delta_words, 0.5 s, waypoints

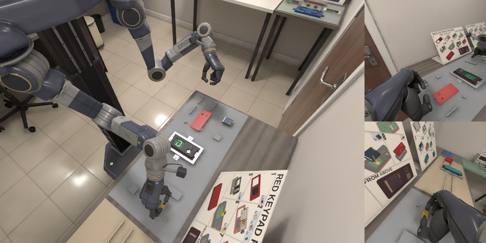R -78 707 121, 27 95 -16, -51 0 -86, 11, tips 18 28 106, 18 64 108, 7 44 68, -10 41 61, -21 41 55. L 113 599 625, -24 85 -47, -67 21 72, 6, tips 18 -32 106, 18 -62 108, 6 -43 74, -10 -40 66, -21 -39 59. Base. Camera 736, -1 82 57, 100 2 0

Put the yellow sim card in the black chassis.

R right 38 up 20 away 188 cw 3 close 2t500501500i500498500m500500500r500499500l500500500 L right 0 open 1i500501500m500500500l500500500 B500500500
